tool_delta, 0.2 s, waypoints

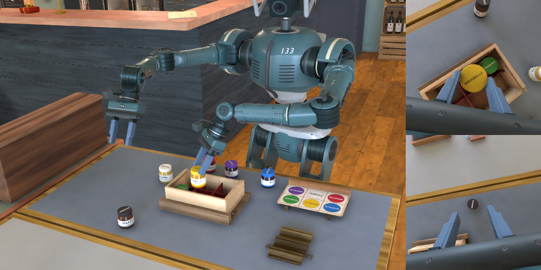R -288 562 1279, -21 86 -46, -90 0 43, 50. L -47 685 1308, -47 87 -15, -30 0 95, 46. Base. Camera 840, -2 40 92, 100 5 0

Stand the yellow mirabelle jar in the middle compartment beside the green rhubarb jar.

R500500500 L498500502500500500488 B500500500
